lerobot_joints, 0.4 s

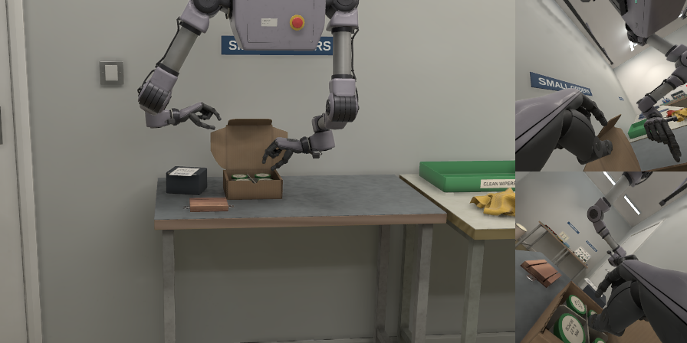R joints -21 -1 97 78 -81 -110, 237 -22 125, 15 64 -76, -2 77 64, 17, tips 15 23 125, 22 66 125, 5 44 74, -11 40 66, -27 38 60. L joints -9 29 94 123 -81 -84, 333 171 265, -1 -84 -55, -23 53 -81, 13, tips 14 -27 124, 22 -66 126, 5 -44 73, -11 -40 65, -27 -38 59. Torso joints 753. Base. Camera -2296 384 671, 97 -14 -22, -14 -99 1
{"right_j1.pos": -20.8, "right_j2.pos": -1.4, "right_j3.pos": 97.0, "right_j4.pos": 77.7, "right_j5.pos": -81.1, "right_j6.pos": -109.7, "right_grip.pos": 18, "right_thumb_x.pos": 14.7, "right_thumb_y.pos": 22.6, "right_thumb_z.pos": 125.4, "right_index_x.pos": 22.2, "right_index_y.pos": 65.9, "right_index_z.pos": 125.3, "right_middle_x.pos": 5.0, "right_middle_y.pos": 43.7, "right_middle_z.pos": 74.0, "right_ring_x.pos": -11.3, "right_ring_y.pos": 40.4, "right_ring_z.pos": 66.4, "right_little_x.pos": -27.0, "right_little_y.pos": 37.6, "right_little_z.pos": 60.1, "left_j1.pos": -8.6, "left_j2.pos": 29.2, "left_j3.pos": 93.8, "left_j4.pos": 122.8, "left_j5.pos": -80.7, "left_j6.pos": -84.4, "left_grip.pos": 13, "left_thumb_x.pos": 14.4, "left_thumb_y.pos": -27.3, "left_thumb_z.pos": 124.3, "left_index_x.pos": 22.2, "left_index_y.pos": -66.4, "left_index_z.pos": 125.7, "left_middle_x.pos": 5.0, "left_middle_y.pos": -43.7, "left_middle_z.pos": 73.1, "left_ring_x.pos": -11.3, "left_ring_y.pos": -39.9, "left_ring_z.pos": 65.1, "left_little_x.pos": -27.1, "left_little_y.pos": -37.8, "left_little_z.pos": 58.5, "t1.pos": 753.5, "forward.pos": 0.0, "left.pos": 0.0, "turn_left.pos": 0.0}

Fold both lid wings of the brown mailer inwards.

{"right_j1.pos": -22.2, "right_j2.pos": 6.2, "right_j3.pos": 112.3, "right_j4.pos": 76.2, "right_j5.pos": -82.0, "right_j6.pos": -107.7, "right_grip.pos": 14, "right_thumb_x.pos": 14.6, "right_thumb_y.pos": 26.6, "right_thumb_z.pos": 124.1, "right_index_x.pos": 21.8, "right_index_y.pos": 66.1, "right_index_z.pos": 125.3, "right_middle_x.pos": 5.0, "right_middle_y.pos": 43.8, "right_middle_z.pos": 74.4, "right_ring_x.pos": -11.3, "right_ring_y.pos": 40.4, "right_ring_z.pos": 66.5, "right_little_x.pos": -27.0, "right_little_y.pos": 37.6, "right_little_z.pos": 60.2, "left_j1.pos": -3.8, "left_j2.pos": 29.3, "left_j3.pos": 95.2, "left_j4.pos": 117.3, "left_j5.pos": -88.7, "left_j6.pos": -93.9, "left_grip.pos": 13, "left_thumb_x.pos": 14.8, "left_thumb_y.pos": -27.3, "left_thumb_z.pos": 124.6, "left_index_x.pos": 21.9, "left_index_y.pos": -66.0, "left_index_z.pos": 125.8, "left_middle_x.pos": 5.0, "left_middle_y.pos": -43.9, "left_middle_z.pos": 73.6, "left_ring_x.pos": -11.4, "left_ring_y.pos": -40.2, "left_ring_z.pos": 65.8, "left_little_x.pos": -27.4, "left_little_y.pos": -37.7, "left_little_z.pos": 58.9, "t1.pos": 753.4, "forward.pos": 0.0, "left.pos": 0.0, "turn_left.pos": 0.0}
